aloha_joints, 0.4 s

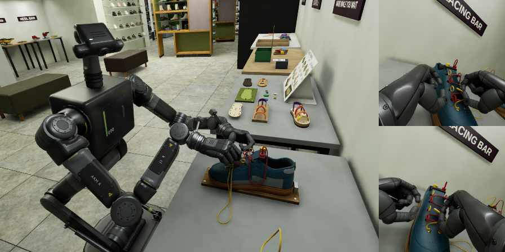R joints 49 8 -49 109 -20 -86 66, 587 -12 107, 58 13 -80, 80 -26 54, 0, tips 18 39 106, 19 52 108, 6 45 62, -10 42 56, -22 42 51. L joints 39 28 -29 98 65 -28 38, 600 50 106, 20 -91 -35, -94 -8 -34, 4, tips 18 -33 107, 18 -61 108, 6 -43 74, -10 -40 66, -21 -39 59. Torso joints 203. Base. Camera 668 -660 607, -31 82 -47, 94 32 -6
[0.676, 0.484, -0.511, 1.715, 1.128, -0.488, 0.665, 0.04, 0.018, -0.033, 0.107, 0.018, -0.061, 0.108, 0.006, -0.043, 0.074, -0.010, -0.040, 0.066, -0.021, -0.039, 0.059, 0.852, 0.134, -0.848, 1.906, -0.350, -1.496, 1.145, 0.00, 0.018, 0.039, 0.106, 0.019, 0.052, 0.108, 0.006, 0.045, 0.062, -0.010, 0.042, 0.056, -0.022, 0.042, 0.051, 0.203, 0.000, 0.000, 0.000]

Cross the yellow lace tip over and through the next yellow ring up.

[0.670, 0.447, -0.514, 1.719, 1.068, -0.489, 0.691, 0.04, 0.018, -0.033, 0.107, 0.018, -0.061, 0.108, 0.006, -0.043, 0.075, -0.010, -0.040, 0.066, -0.021, -0.039, 0.060, 0.874, 0.144, -0.866, 1.870, -0.314, -1.453, 1.094, 0.00, 0.018, 0.045, 0.103, 0.020, 0.046, 0.104, 0.006, 0.044, 0.063, -0.011, 0.042, 0.056, -0.021, 0.041, 0.051, 0.203, 0.000, 0.000, 0.000]
